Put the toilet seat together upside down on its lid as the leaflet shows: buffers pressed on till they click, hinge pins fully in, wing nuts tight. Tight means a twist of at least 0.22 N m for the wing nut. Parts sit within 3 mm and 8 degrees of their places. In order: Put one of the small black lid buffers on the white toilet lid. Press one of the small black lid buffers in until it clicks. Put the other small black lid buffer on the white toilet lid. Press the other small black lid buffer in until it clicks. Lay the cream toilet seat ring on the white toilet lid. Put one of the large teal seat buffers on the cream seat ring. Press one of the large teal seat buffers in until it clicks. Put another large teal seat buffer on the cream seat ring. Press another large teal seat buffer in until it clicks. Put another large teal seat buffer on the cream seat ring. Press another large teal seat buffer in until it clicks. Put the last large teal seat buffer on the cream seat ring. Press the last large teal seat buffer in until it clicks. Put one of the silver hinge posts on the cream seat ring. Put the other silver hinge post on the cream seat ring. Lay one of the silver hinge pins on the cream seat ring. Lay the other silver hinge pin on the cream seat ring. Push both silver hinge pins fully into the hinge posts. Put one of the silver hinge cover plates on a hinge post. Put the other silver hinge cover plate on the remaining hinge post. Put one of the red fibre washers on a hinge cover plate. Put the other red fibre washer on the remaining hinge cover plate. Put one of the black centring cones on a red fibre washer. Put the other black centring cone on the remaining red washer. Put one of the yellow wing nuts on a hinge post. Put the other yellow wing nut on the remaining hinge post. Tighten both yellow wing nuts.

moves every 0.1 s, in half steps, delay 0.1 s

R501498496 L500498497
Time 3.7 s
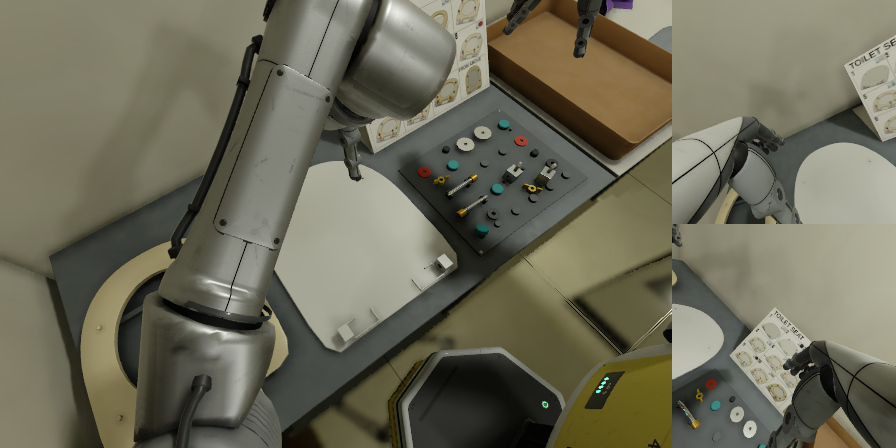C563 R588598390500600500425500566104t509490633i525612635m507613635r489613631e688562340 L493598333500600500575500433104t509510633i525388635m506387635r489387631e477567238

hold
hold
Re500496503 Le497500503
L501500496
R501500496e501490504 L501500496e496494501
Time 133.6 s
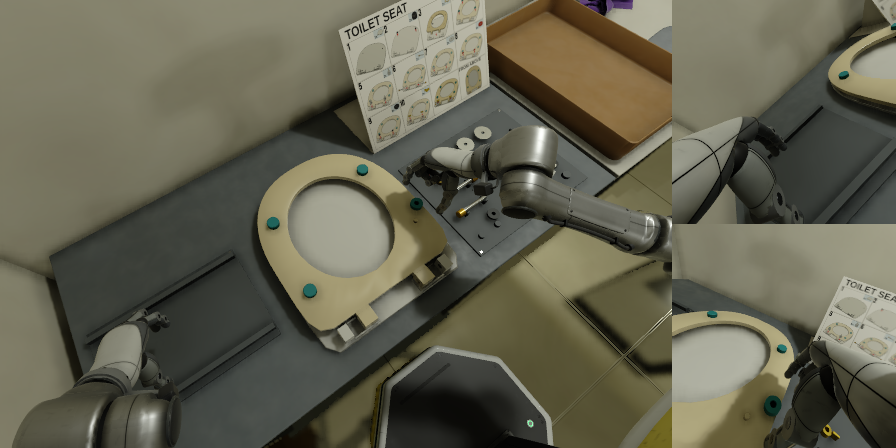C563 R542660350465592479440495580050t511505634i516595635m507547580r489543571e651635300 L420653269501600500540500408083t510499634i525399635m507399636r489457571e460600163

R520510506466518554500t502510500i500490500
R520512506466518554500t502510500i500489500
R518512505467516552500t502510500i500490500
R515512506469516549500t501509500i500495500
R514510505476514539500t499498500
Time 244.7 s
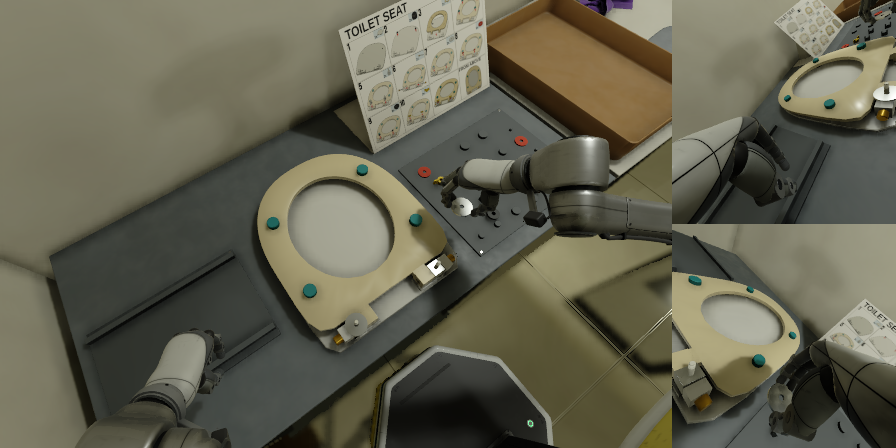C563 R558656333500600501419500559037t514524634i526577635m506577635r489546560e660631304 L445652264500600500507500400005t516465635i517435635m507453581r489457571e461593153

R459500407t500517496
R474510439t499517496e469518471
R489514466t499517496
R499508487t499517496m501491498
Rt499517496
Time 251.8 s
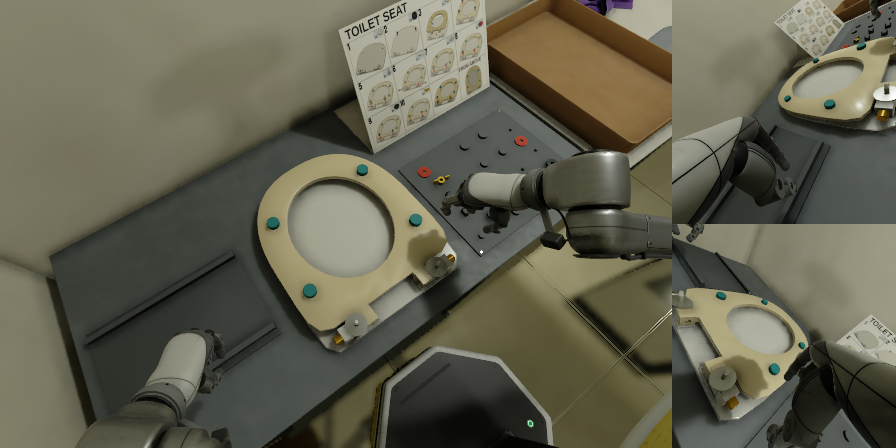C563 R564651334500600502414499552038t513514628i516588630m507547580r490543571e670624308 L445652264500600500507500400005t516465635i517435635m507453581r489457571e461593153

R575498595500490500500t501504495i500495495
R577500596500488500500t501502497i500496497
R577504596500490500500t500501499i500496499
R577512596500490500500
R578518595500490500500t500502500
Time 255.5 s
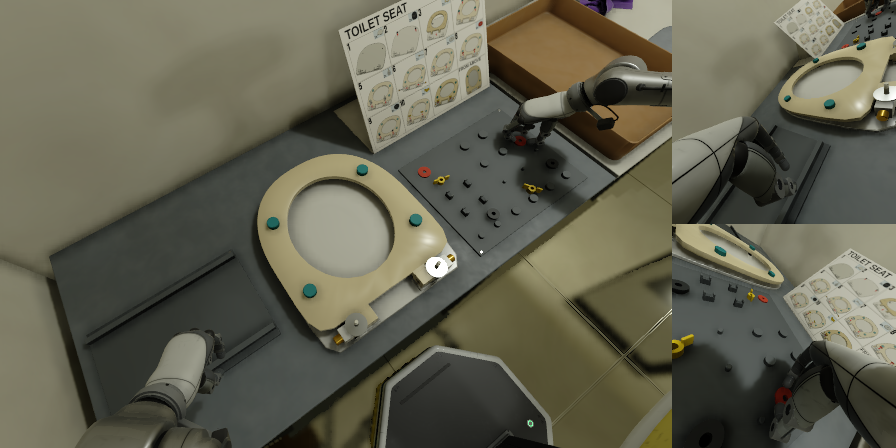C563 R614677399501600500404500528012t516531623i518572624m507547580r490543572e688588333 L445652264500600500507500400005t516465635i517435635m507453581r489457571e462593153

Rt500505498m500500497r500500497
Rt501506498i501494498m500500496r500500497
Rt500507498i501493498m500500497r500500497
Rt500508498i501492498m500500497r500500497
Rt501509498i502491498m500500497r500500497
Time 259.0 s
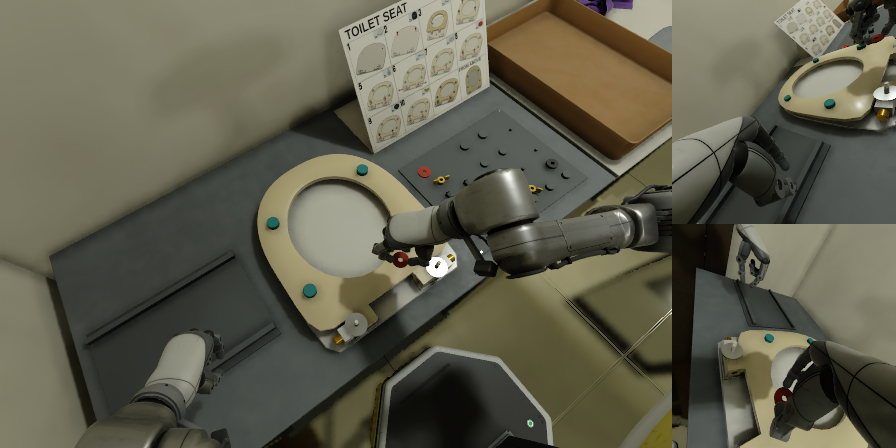C563 R522654305500600492402502521012t517532623i518572624m507548568r489547560e627633313 L444652264500600500507500400005t516465635i517435635m507453581r489457571e462593153

R433504428t501513495
R437506433499498502500t501513495e430496493
R446510441t501513496e442490504
R467518463496500502500t501513496e467498492
R488520482t501513496
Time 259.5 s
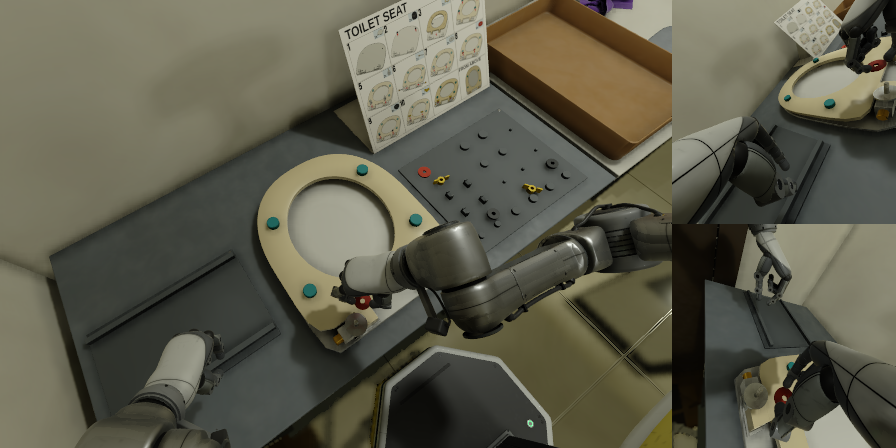C563 R504656287500600491402502520012t517532623i518572624m507548568r489547560e610633308 L444652264500600500507500400005t516465635i517435635m507453581r489457571e462593153

R501514496499500502500t501513496
Rt501513496
Rt501513495
Rt501513495
Rt501513496
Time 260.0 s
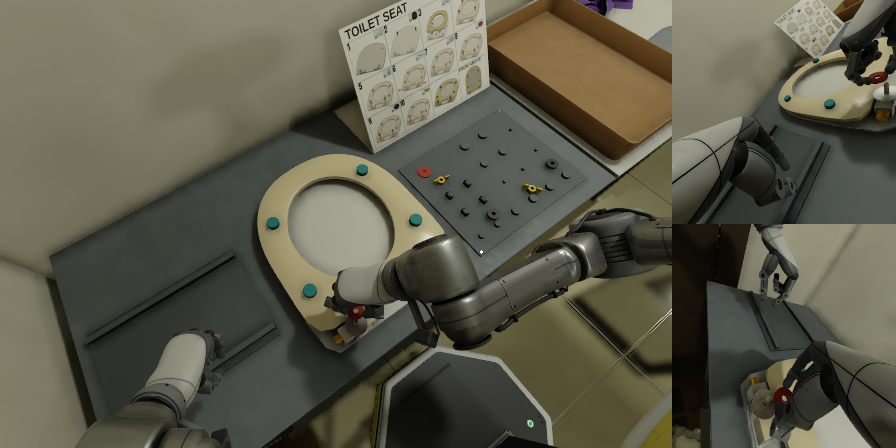C563 R503659286499599490402502520012t517532623i518572624m507548568r489547560e610634308 L445652264500600500507500400005t516465635i517435635m507453581r489457571e462593153

R503498499t501513496
Rt501513496
Rt501513496
Rt501513496
Rt501513496
R502498497t501513495
R502496482496500502500t501513495
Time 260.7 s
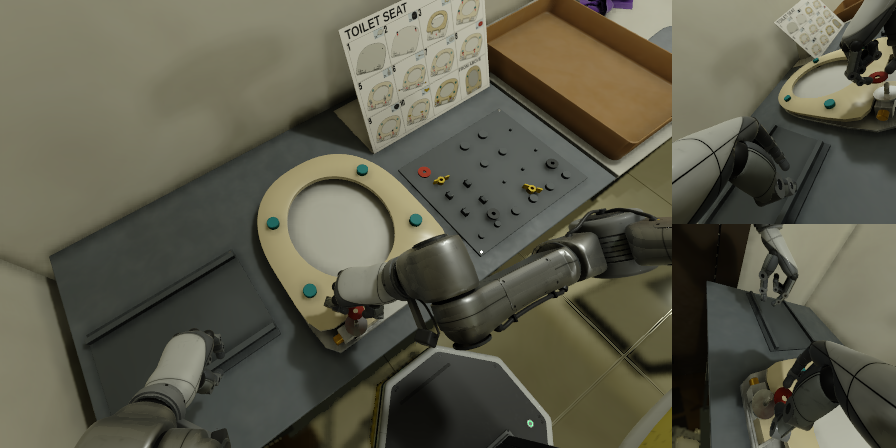C563 R503659286499599490402501520012t517532623i518572624m507548568r489547560e610634307 L445652264500600500507500400005t516465635i517435635m507453581r489457571e461593153

R504496469492500504500t501513496
R504500476495500504500t501513496
R504506491t501512496i503486494
R503508499t501513496
R502508501t501513496
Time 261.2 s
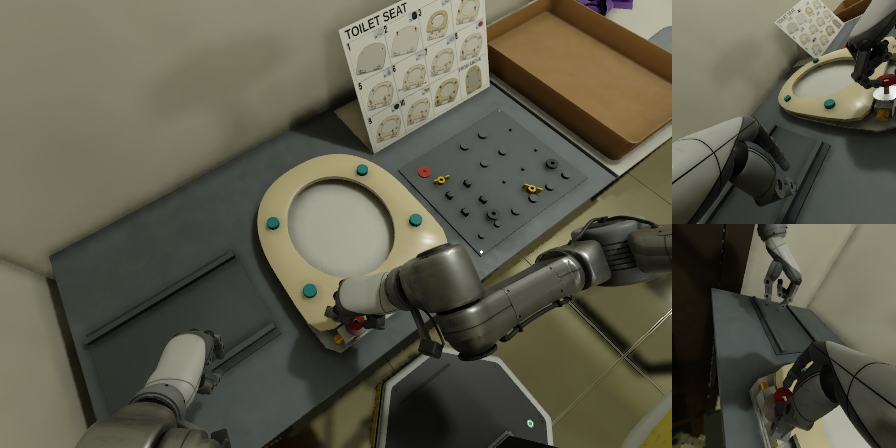C563 R503660281497599486402500520012t517532623i518572624m507548568r489547560e612635305 L445652264500600500507500400005t516465635i517435635m507453581r489457571e461593153

R503508499t501513496
R504506498t501513495
R503502499t501513495
Rt501513495
Rt501513496
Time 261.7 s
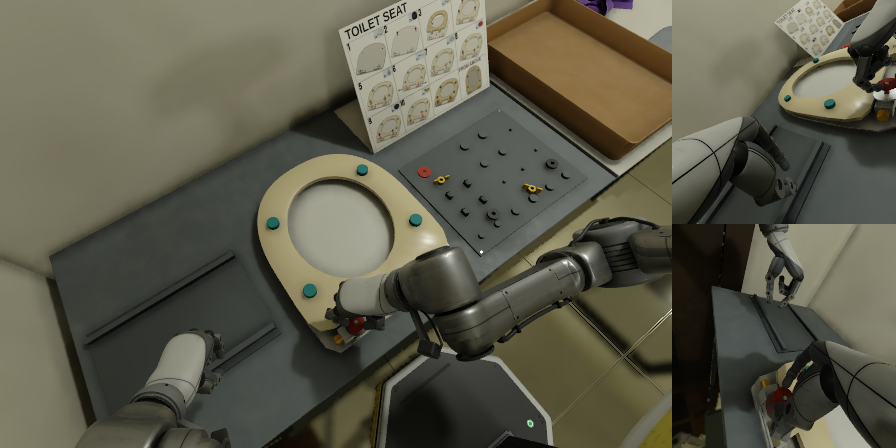C563 R503661281497599486402500520012t517532623i519572624m507548568r489547560e612635304 L445652264500600500507500400005t516465635i517435635m507453581r489457571e462593153

Rt501513496
R503500499t501513496
R503506499t501513496
R503512499t501513496
R503514499
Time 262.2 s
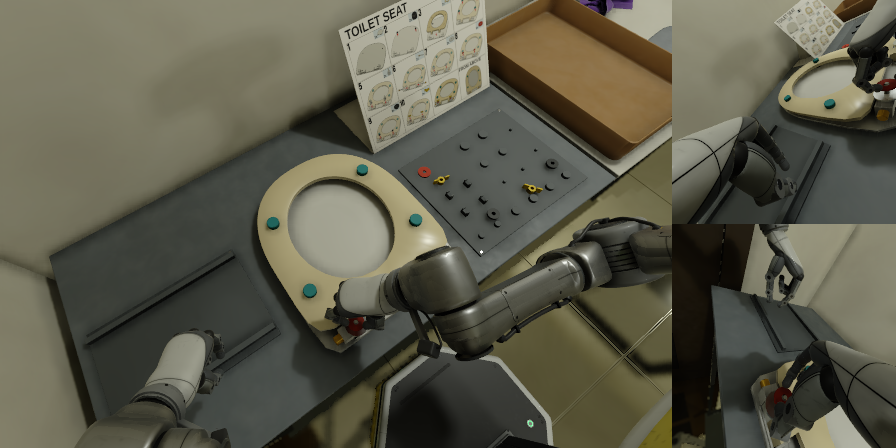C563 R503663281497599486402500520012t517532623i519572624m507548568r489547560e613635304 L445652264500600500507500400005t516465635i517435635m507453581r489457571e462593153

R503514499
R503514499
R503512499t501510497i501490496
R503508499t500503499i500496499
Rt500499500i500501500
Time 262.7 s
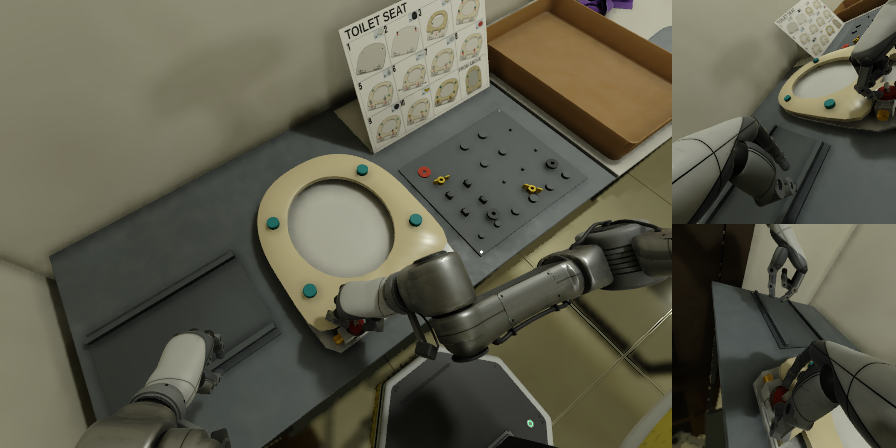C563 R503666281497599486402500520012t517532623i519572624m507548568r489547560e614636303 L445652264500600500507500400005t516465635i517435635m507453581r489457571e462593153

hold
Rt500499500i500502500
Rt500498500
R503498499t500496500i500503500
Rt499492500i499506500m500499504r500498504
Rt499493499m500498507r500499505
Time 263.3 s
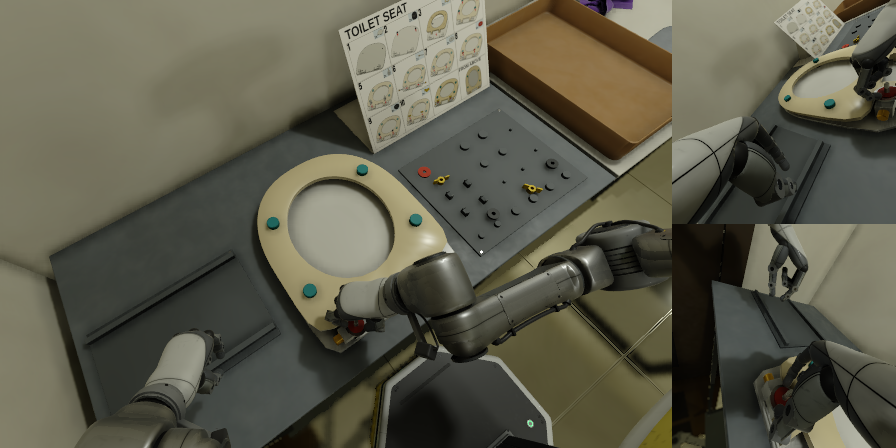C563 R503667281497599486402500520019t516527623i518576624m507548569r489546561e614636303 L445652264500600500507500400005t516465635i517435635m507453581r489457571e461593153

Ri499502499m500498508r500499506
Rt500499499m500500507r500499506
Rm500501505r500499505
Rm500501503r500499504
Rm500500502
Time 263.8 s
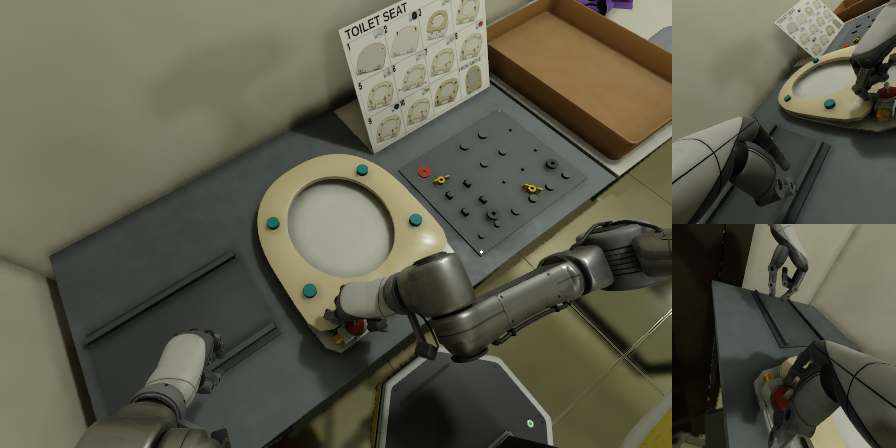C563 R503667281497599486402500520023t515523622i517578623m507547579r489544570e614636303 L445652264500600500507500400005t516465635i517435635m507453581r489457571e462593153

hold
hold
R503474499
R504448505
R515438527
R529442556503498499500t500499500i500502500
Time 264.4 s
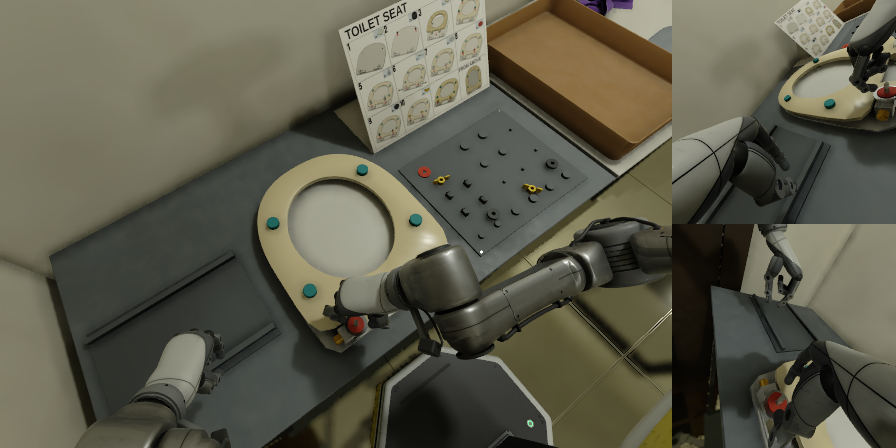C563 R505658284497599486402500520023t515523622i517578623m507547580r489544571e613635306 L444652264500600500507500400005t516465635i517435635m507453581r489457571e461593153

R542460584e533474569
R551480603504496498500
R554492609506496499500
R554500609506498499500
R554502609506498499500
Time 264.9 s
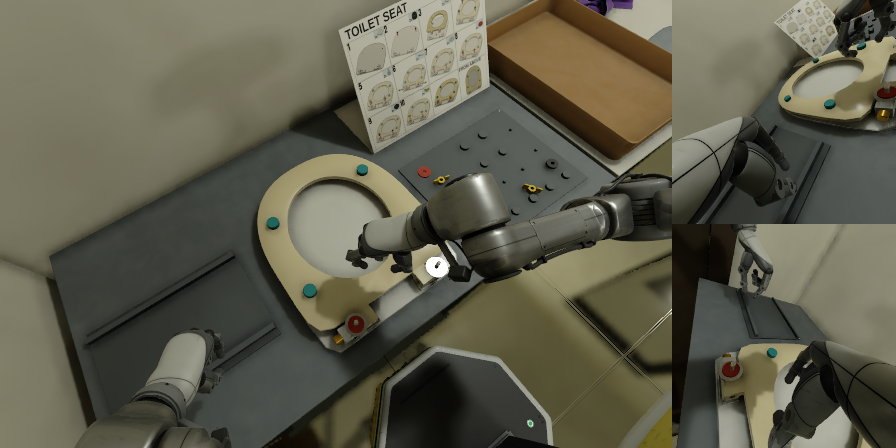C563 R518653311498600491401500517025t515522622i517580623m507547580r489544571e628627324 L445652264500600500507500400005t516465635i517435635m507453581r489457571e462593153

R554502609504496498500
R554506609504496498500
R554510609506498499500
R555514608504498501500
R555516608504498501500
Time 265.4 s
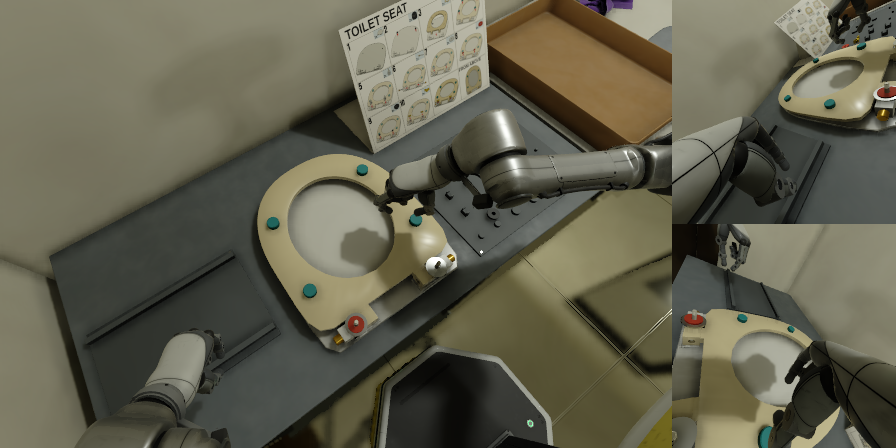C563 R530655338500600494401500514025t515522622i517580623m507547580r489544571e641617334 L445652264500600500507500400005t516465635i517435635m507453581r489457571e462593153

R555516608506498499500
R555516608506498499500
R553516607506498499500
R549516599504498501500
R536518571504498501500
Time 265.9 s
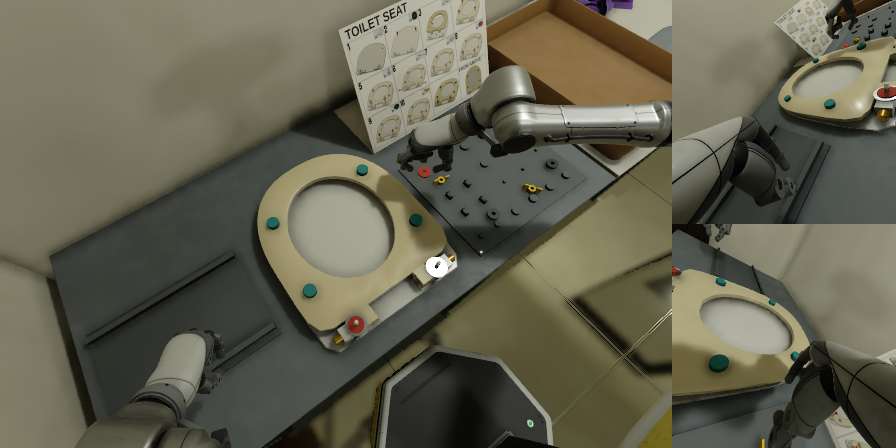C563 R545660368500600499401500512025t515522622i517580623m507547580r489544571e653605343 L445652264500600500507500400005t516465635i517435635m507453581r489457571e462593153

R522518539
R509512516
hold
R501498498
hold
hold
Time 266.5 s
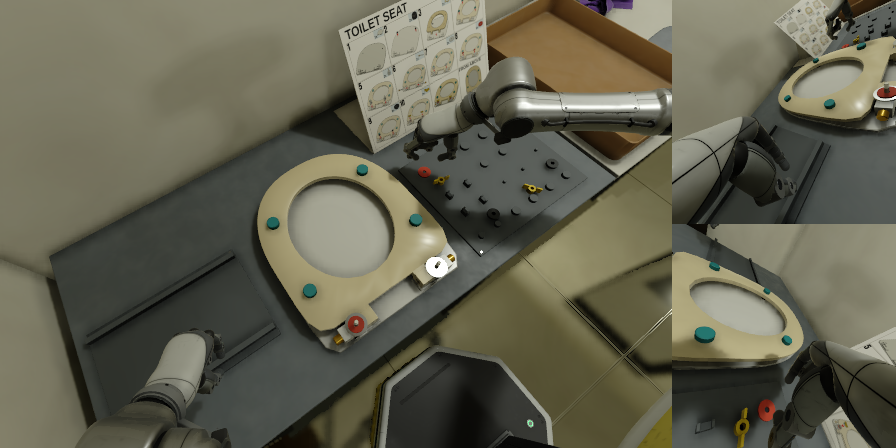C563 R549663376500600500401500511025t515522622i517580623m507547580r489544571e655602345 L445652264500600500507500400005t516465635i517435635m507453581r489457571e462593153

R503522499
R502544497
R502552497
R503550499
R501538498
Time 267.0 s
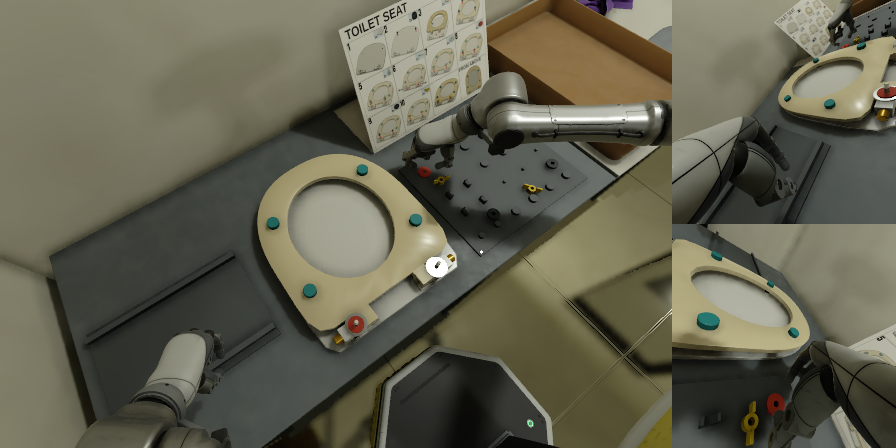C563 R549674376500600500401500511025t515522622i517580623m507547580r489544571e653606342 L445652264500600500507500400005t516465635i517435635m507453581r489457571e462593153

R501524498
R502512497
hold
Ri499500501
R503500499t500501500i499499501
